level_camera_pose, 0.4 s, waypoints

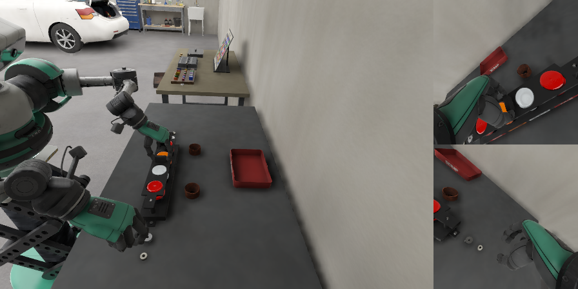R -178 454 269, 1 100 0, 100 -1 3, 31, tips 15 24 125, 23 70 125, 7 69 125, -10 40 66, -22 39 60. L -174 495 600, 0 100 0, -100 0 -3, 21, tips 15 -22 124, 15 -72 125, 6 -45 63, -10 -43 56, -22 -42 51. Base. Camera 596, 3 58 81, 100 -5 0
R456613317501600500600499503031t500500500i500500500m500500500r500500500l500500500 L456624400500600500400500497021t500500500i500500500m500500500r500500500l500500500 B500500500

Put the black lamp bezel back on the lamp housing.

R456613317501600500600499503030l501500499 L456628400500600500400500498007t500488498i501511498r500501500l501501501
